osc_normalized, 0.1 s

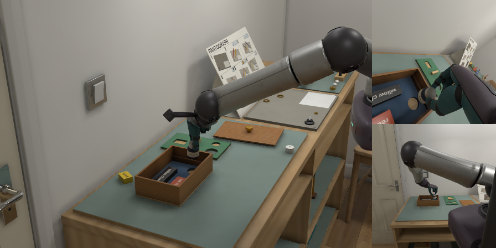R 598 135 126, 9 -21 -97, 41 -88 23, 11, tips 15 28 124, 15 65 125, 7 45 63, -10 42 56, -22 41 51. Base. Camera 266 1434 768, 24 -88 -40, -97 -26 -2

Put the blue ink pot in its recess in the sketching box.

[0.002, -0.001, -0.066, 0.000, 0.000, 0.000, 1.00, 0.000, 0.000, 0.000, 0.000, 0.000, 0.000, 0.000, 0.000, 0.000, 0.000, 0.000, 0.000, 0.000, 0.000, 0.000, 0.000, 0.000, 0.000]
